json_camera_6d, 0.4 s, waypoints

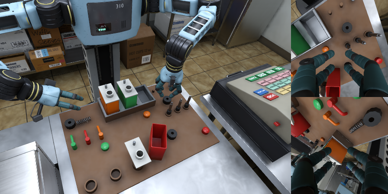R -269 21 680, 56 25 79, -80 -8 59, 33, tips 19 -25 131, 19 25 131, -19 25 131, -19 -25 131. L 88 -23 747, -9 62 78, 99 10 4, 22, tips 19 19 131, 19 -19 131, -19 -19 131, -19 19 131. Base. Camera 703, 9 -65 -75
{"right": {"position": [-0.269, 0.021, 0.680], "rotation": [-0.216, 0.964, -0.156, -0.800, -0.083, 0.594], "gripper": 0.033, "thumb": [0.019, -0.025, 0.131], "index": [0.019, 0.025, 0.131], "middle": [-0.019, 0.025, 0.131], "ring": [-0.019, -0.025, 0.131]}, "left": {"position": [0.088, -0.023, 0.747], "rotation": [0.055, -0.779, 0.624, 0.994, 0.102, 0.040], "gripper": 0.022, "thumb": [0.019, 0.019, 0.131], "index": [0.019, -0.019, 0.131], "middle": [-0.019, -0.019, 0.131], "ring": [-0.019, 0.019, 0.131]}, "base": [0.000, 0.000, 0.000]}

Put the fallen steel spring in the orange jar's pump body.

{"right": {"position": [-0.278, 0.058, 0.723], "rotation": [-0.531, 0.791, 0.303, -0.540, -0.591, 0.599], "gripper": 0.033, "thumb": [0.019, -0.025, 0.131], "index": [0.019, 0.025, 0.131], "middle": [-0.019, 0.025, 0.131], "ring": [-0.019, -0.025, 0.131]}, "left": {"position": [0.166, -0.002, 0.775], "rotation": [0.050, -0.756, 0.653, 0.995, 0.097, 0.036], "gripper": 0.024, "thumb": [0.019, 0.019, 0.131], "index": [0.019, -0.020, 0.131], "middle": [-0.019, -0.020, 0.131], "ring": [-0.019, 0.020, 0.132]}, "base": [0.000, 0.000, 0.000]}
